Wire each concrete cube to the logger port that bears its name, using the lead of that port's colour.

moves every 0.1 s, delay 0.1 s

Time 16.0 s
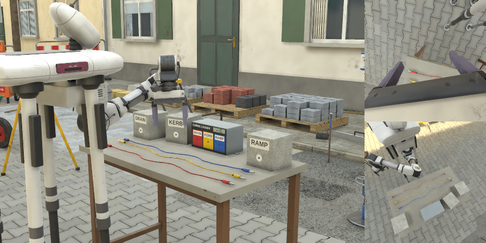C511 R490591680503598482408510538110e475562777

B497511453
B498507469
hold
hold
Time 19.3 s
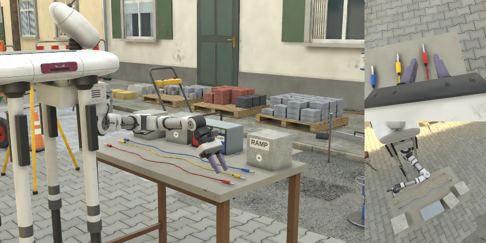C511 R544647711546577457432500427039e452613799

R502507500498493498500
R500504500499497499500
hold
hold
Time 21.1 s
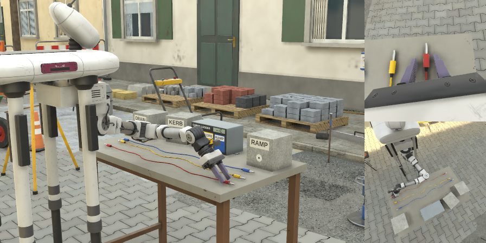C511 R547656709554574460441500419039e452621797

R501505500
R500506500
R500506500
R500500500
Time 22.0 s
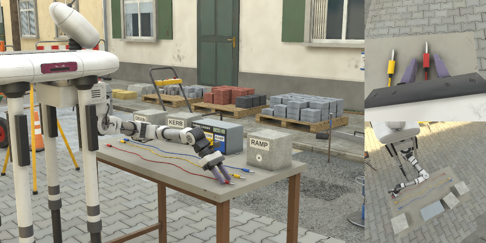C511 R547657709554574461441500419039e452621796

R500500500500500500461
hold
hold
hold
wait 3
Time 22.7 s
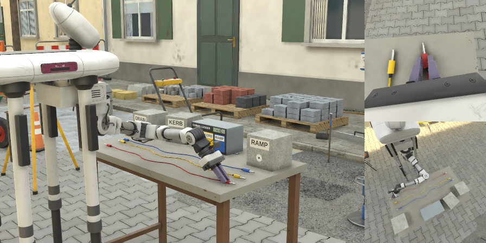C511 R547657710554574461441500419013e452621796

hold
hold
hold
R499494503
R497487507
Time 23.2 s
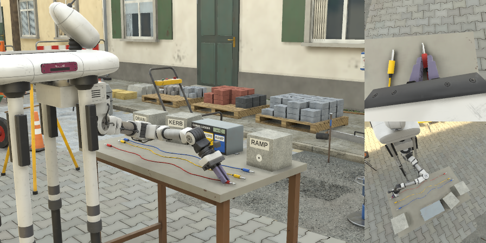C511 R547657710554574461441500419012e452621796

R493481520500498500500
R490480532500496500500
R487482544500490500500
R486486549500484500500
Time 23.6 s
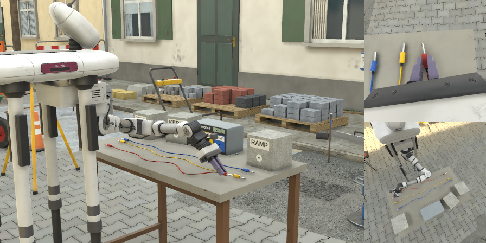C511 R544650719556574463444500417012e447618800

R484490553500481500500
R484493555500482500500
R483494557500483500500
R483496557500484500500
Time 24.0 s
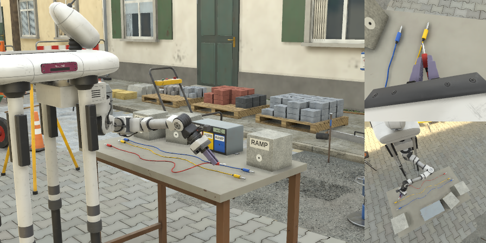C511 R538646741563574478467500406012e431617806

R483497557500484500500
R483498557500485500500
R483498557500485501500
R482499557500485501500
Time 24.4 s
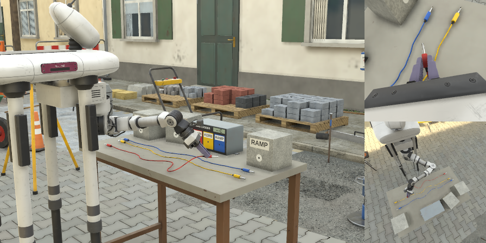C511 R530644764567574492488500401012e414617808

R483500557500485500500
R483500558501485500500
R483500558501485500500
R483501558500485500500
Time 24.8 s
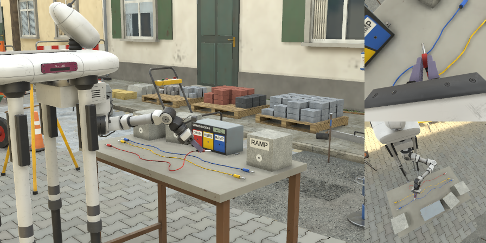C511 R523644788567574507510500400012e400617808

R483502557500484500500
R483502558500484500500
R484502558500483500500
R484502557500482500500
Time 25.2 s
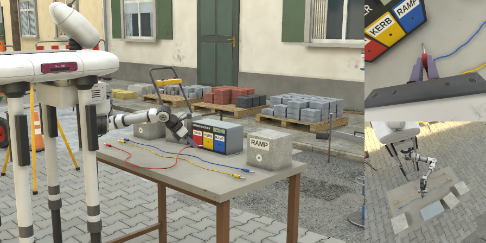C511 R516645812564574521531500405012e391617806

R486503554500481500500
R488503550501480500500
R491502541501481500500e505497502
R494501531500483500500
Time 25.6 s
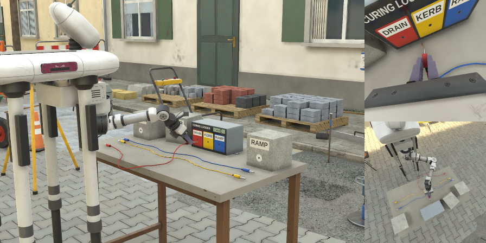C511 R511646833556574537556500417012e389618805

R498501521500487500500
R501502514500492500500
R502501507
hold
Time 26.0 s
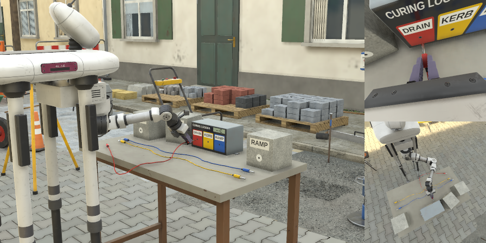C511 R510647841549574545568500427012e392617806

hold
hold
R502500502
R504500505
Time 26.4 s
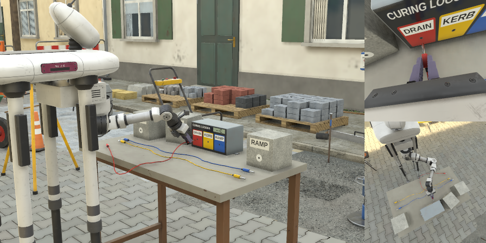C511 R510647842549574545568500427012e393617806

R506499506
R507499507
R507500506501500500500
R506500505
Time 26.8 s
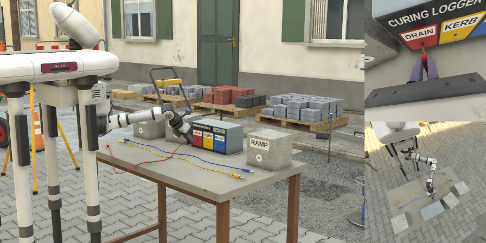C511 R513647844549574545568500427012e395616807

R504500503
hold
hold
R500500500
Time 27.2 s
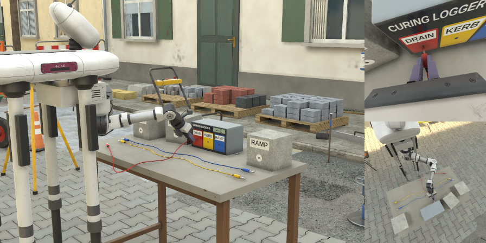C511 R514647845549574546568501427012e397616807

hold
R503500503
R507500506
R509500508
R510500509
R510500509
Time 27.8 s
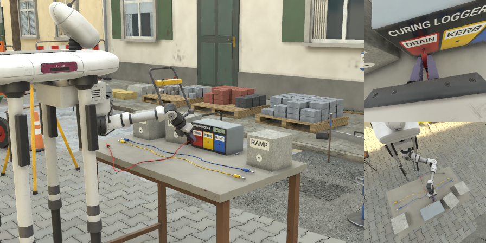C511 R516647847549574546568500427012e399616808

R510500509
R509500509
R508500507
R506500506
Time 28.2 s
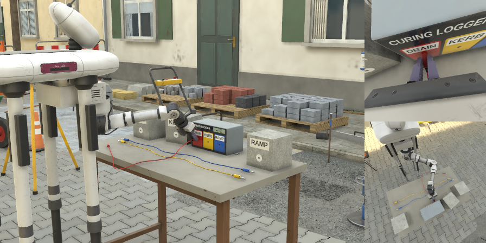C511 R518647849548575545568500427012e402615808

hold
hold
R502500503
R499500500
R499500499
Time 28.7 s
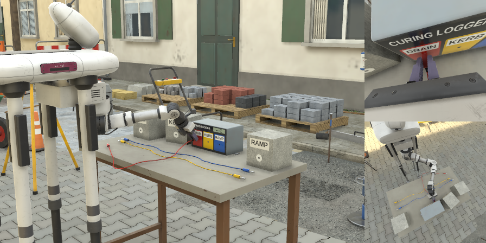C511 R518647849548575545568500427012e402615808

R499500499
hold
hold
R499500499500500500524
hold
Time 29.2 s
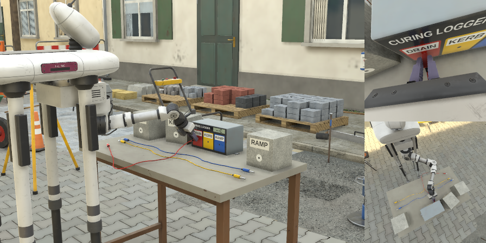C511 R518647849549574546568501427012e401615808

hold
hold
hold
hold
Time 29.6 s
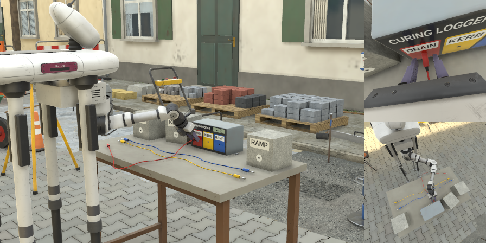C511 R518647849549574546568501427036e401615808

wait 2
R498493500500499500500
R495487500500497500500
R489482502500492500500
R482482506500487500500
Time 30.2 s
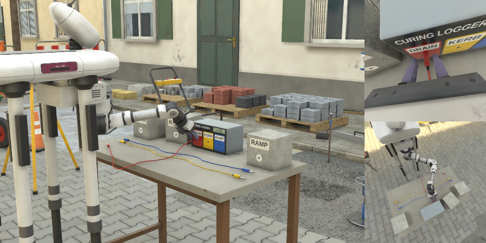C511 R516643849547574548570501429036e400614808

R475484510500483500500
R468487514500481499500
R462490518500481499500
R457493521500481500500
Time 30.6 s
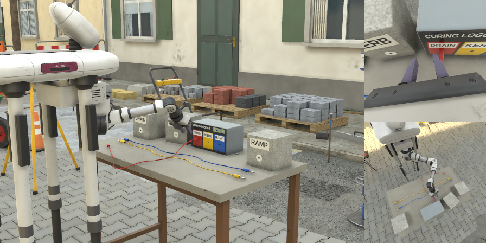C511 R505637853536574558585500448036e398612808

R453497523501480500500
R450500525501480500500
R448503526500481500500
R448505527500482500500
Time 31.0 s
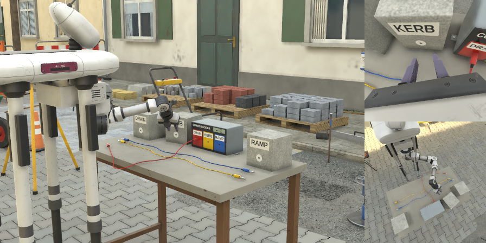C511 R486636863519573566596500473036e390611807

R448507527501482500500
R448509527500482501500e480501493
R448509527500482500500e483499494
R448510526500483500500e485501494
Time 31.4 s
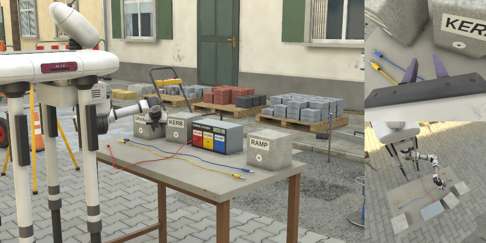C511 R464639874501573568600500498036e381613804

R449511526501482500500
R449512526501482501500
R450513525501481500500
R452513524500481500500
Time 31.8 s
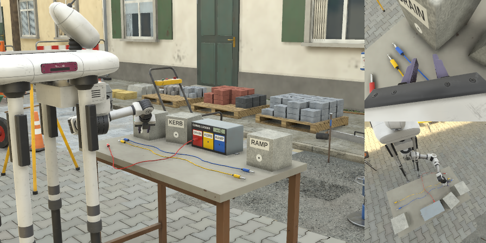C511 R443644885484572567597500523036e375614802

R457513521500481500500e498491501
R461512519501481501500e502487504
R467509515501482501500e505492504
R474509511500484500500e508494505
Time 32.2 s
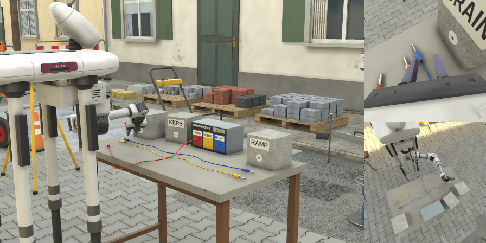C511 R426649893466572561587500549036e374612802

R482507508500488500500e506492504
R488506506500493500500e504493503
R494503503500497500500e501495501
hold
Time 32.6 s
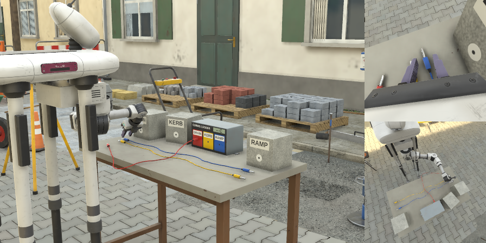C511 R419652896458572555579500561036e377609803

hold
hold
R502505499500501500503
R504509498501503501500
R503512498
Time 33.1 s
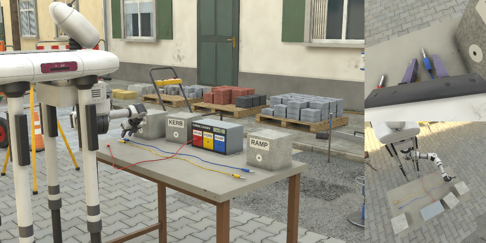C511 R419652896458572555579500561036e377609803

R501512499500501500461
R500510500
R501507500
hold
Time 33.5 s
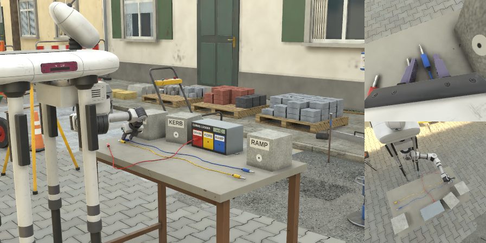C511 R420657896459571556581500559037e377611803

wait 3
R500502500
hold
hold
R502495499
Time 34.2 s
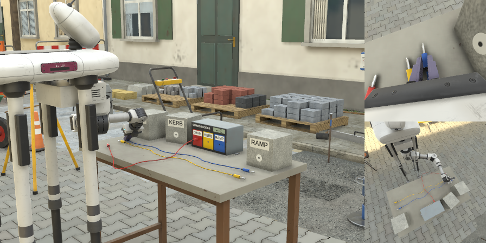C511 R420657895459571557581500559012e377611803

R505487495
R514479486500501500500
R524477477500503500500e498483502
R533480471500509500500e496476502
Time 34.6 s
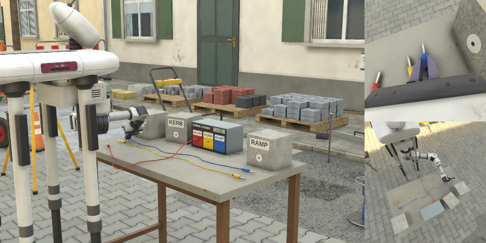C511 R422653893459572557581500559012e376610803

R537484468500515501500
R539487465500518500500
R542490464499518500500
R544491463499517500500
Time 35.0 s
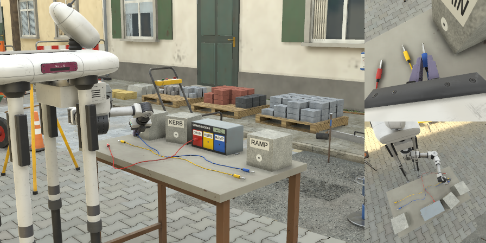C511 R437646880470571564590500543012e374603803

R545493463500516500500
R544494462500516500500
R544495462500515500500
R544495463499514500500
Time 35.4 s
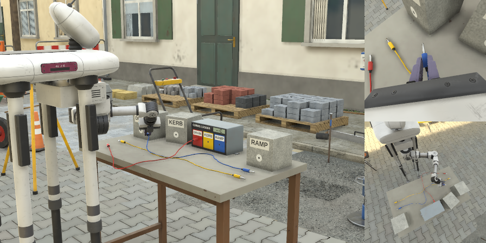C511 R455642865485571569598500521012e376602804

R545496463500514500500
R545497463500514500500
R546498463500514500500
R546499463499515500500
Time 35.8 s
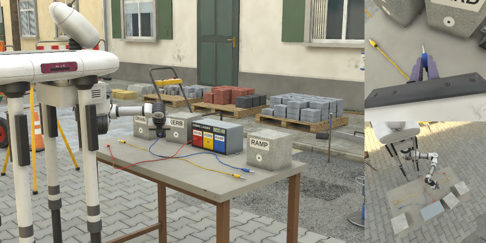C511 R473641850499571570600500501012e383601807

R546500463500515500500
R546500464500515499500
R547501464500515499500
R548501464500516500500
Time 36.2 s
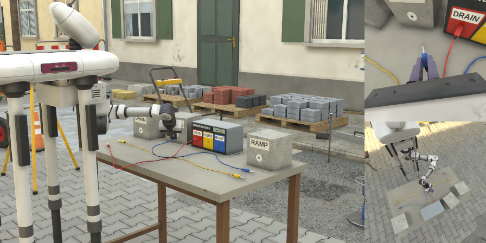C511 R492640835514571569598500480012e395601809

R548502465500516500500
R549503467500517500500e534498502
R549505468500519500500e530499501
R547506472500520500500e525501500
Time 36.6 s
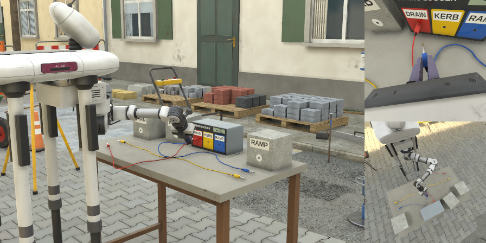C511 R512641820529571564591500459012e409602811

R543507477499519500500e521504499
R536507484499518499500e513503499
R530507490500517499500
R522507497500512499500
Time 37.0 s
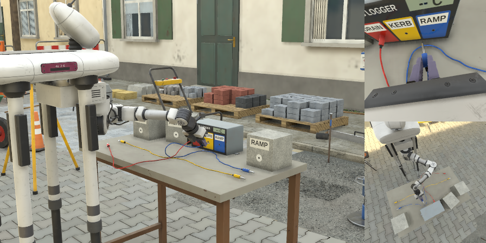C511 R530644811545572554577500436012e419602810

R516507502500507500500
R508505503
hold
hold
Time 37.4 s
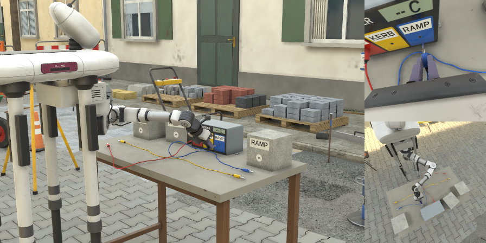C511 R537647810551571548568500427012e421603810

hold
hold
hold
hold
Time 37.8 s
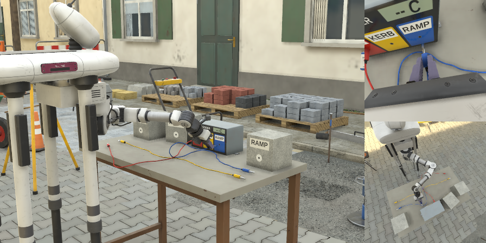C511 R537647810551571548568500427012e421603810

hold
R503500505
R506500510
R507500511
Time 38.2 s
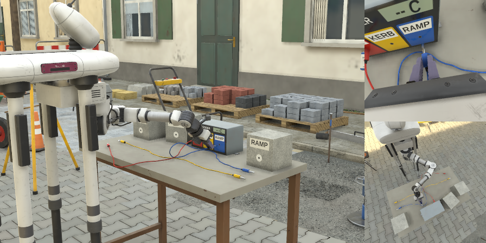C511 R537647811551571548569500427012e421603810

R507499508
R507499506
R506500505
R504500504
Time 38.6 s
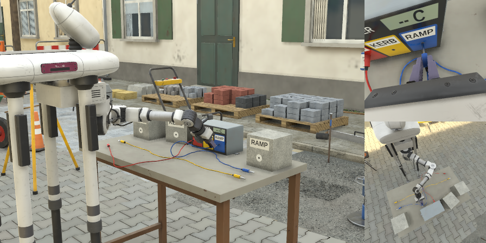C511 R540647815551571548568500427012e423603810

hold
hold
hold
hold
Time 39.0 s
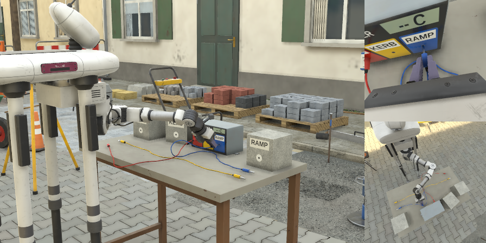C511 R541647816551571548568500427012e423603810

R503500503
R507500507
R509500509
R510500509
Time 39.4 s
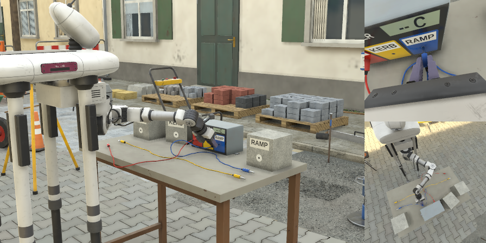C511 R542647817551572548568500427012e424603810

R509500509
R510500509
R508500509
R507500507
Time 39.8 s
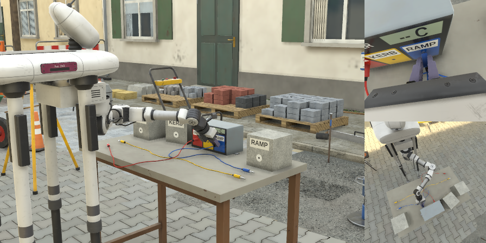C511 R545647819551572547569500427012e427603809

hold
hold
R502500503
R499500500
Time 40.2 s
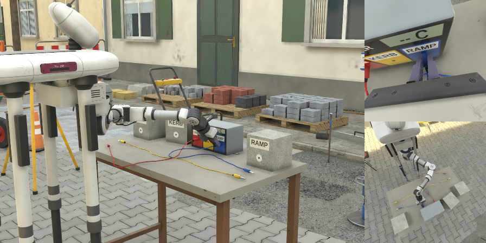C511 R545647820550572547568500427012e427603809

R498500499
hold
hold
R500500500
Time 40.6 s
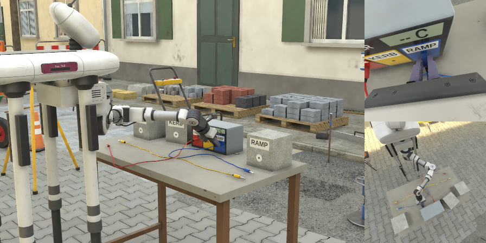C511 R545647820551571548568500427012e426603809

hold
hold
hold
R499500500500500500524
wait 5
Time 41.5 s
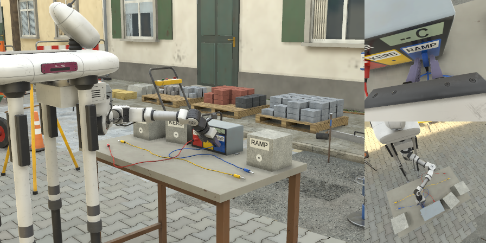C511 R545647820551571548568500427029e426603809

hold
hold
R497493499
R493486500
R483477506
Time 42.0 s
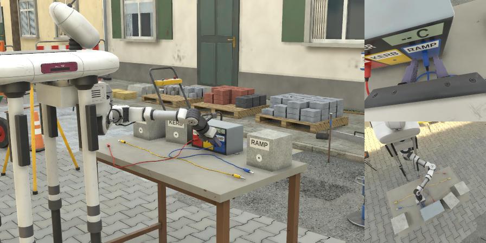C511 R544645819551571548568500427036e426603809

R472473513500498500500
R463473520500492500500
R457478525500486500500
R454482529500483500500
